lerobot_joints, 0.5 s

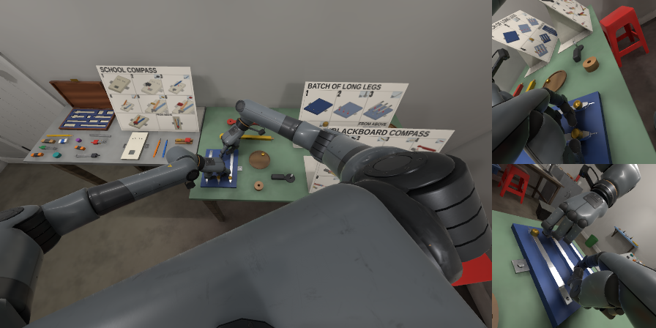R joints 33 34 -38 70 93 -71 -83, 542 -135 21, -2 14 -99, -14 98 14, 0, tips 35 77 94, 30 110 120, 6 40 65, -13 38 59. L joints 51 39 -85 101 70 -35 -22, 435 -35 24, -1 2 -100, 1 100 2, 8, tips 17 -29 107, 26 -64 109, 6 -44 75, -13 -40 66. Torso joints 739. Base. Head -24 61. Camera 110 -26 695, 44 -19 -88, -40 -92 0
{"right_j1.pos": 33.1, "right_j2.pos": 33.9, "right_j3.pos": -38.5, "right_j4.pos": 70.3, "right_j5.pos": 92.7, "right_j6.pos": -71.0, "right_j7.pos": -83.1, "right_grip.pos": 0, "right_thumb_x.pos": 35.0, "right_thumb_y.pos": 77.2, "right_thumb_z.pos": 94.1, "right_index_x.pos": 29.6, "right_index_y.pos": 110.2, "right_index_z.pos": 120.5, "right_middle_x.pos": 5.6, "right_middle_y.pos": 40.2, "right_middle_z.pos": 64.9, "right_ring_x.pos": -13.0, "right_ring_y.pos": 37.8, "right_ring_z.pos": 59.5, "left_j1.pos": 50.8, "left_j2.pos": 39.2, "left_j3.pos": -85.1, "left_j4.pos": 100.7, "left_j5.pos": 70.3, "left_j6.pos": -35.4, "left_j7.pos": -22.2, "left_grip.pos": 9, "left_thumb_x.pos": 17.4, "left_thumb_y.pos": -29.2, "left_thumb_z.pos": 107.2, "left_index_x.pos": 25.5, "left_index_y.pos": -64.2, "left_index_z.pos": 108.5, "left_middle_x.pos": 5.6, "left_middle_y.pos": -44.0, "left_middle_z.pos": 74.8, "left_ring_x.pos": -13.1, "left_ring_y.pos": -40.1, "left_ring_z.pos": 66.4, "t1.pos": 739.2, "forward.pos": 0.0, "left.pos": 0.0, "turn_left.pos": 0.0, "pan.pos": -23.7, "tilt.pos": 61.5}

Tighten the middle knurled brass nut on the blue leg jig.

{"right_j1.pos": 33.1, "right_j2.pos": 33.8, "right_j3.pos": -38.7, "right_j4.pos": 70.2, "right_j5.pos": 92.3, "right_j6.pos": -70.9, "right_j7.pos": -82.9, "right_grip.pos": 0, "right_thumb_x.pos": 35.0, "right_thumb_y.pos": 77.0, "right_thumb_z.pos": 94.3, "right_index_x.pos": 29.5, "right_index_y.pos": 108.6, "right_index_z.pos": 121.0, "right_middle_x.pos": 5.6, "right_middle_y.pos": 39.6, "right_middle_z.pos": 65.0, "right_ring_x.pos": -12.8, "right_ring_y.pos": 37.8, "right_ring_z.pos": 59.4, "left_j1.pos": 25.4, "left_j2.pos": 34.7, "left_j3.pos": -71.3, "left_j4.pos": 105.7, "left_j5.pos": 15.6, "left_j6.pos": -47.9, "left_j7.pos": 32.3, "left_grip.pos": 9, "left_thumb_x.pos": 17.5, "left_thumb_y.pos": -29.1, "left_thumb_z.pos": 107.2, "left_index_x.pos": 25.5, "left_index_y.pos": -64.3, "left_index_z.pos": 108.5, "left_middle_x.pos": 5.6, "left_middle_y.pos": -44.0, "left_middle_z.pos": 74.9, "left_ring_x.pos": -13.1, "left_ring_y.pos": -39.8, "left_ring_z.pos": 66.4, "t1.pos": 738.9, "forward.pos": 0.1, "left.pos": 0.0, "turn_left.pos": 0.0, "pan.pos": -23.6, "tilt.pos": 61.4}
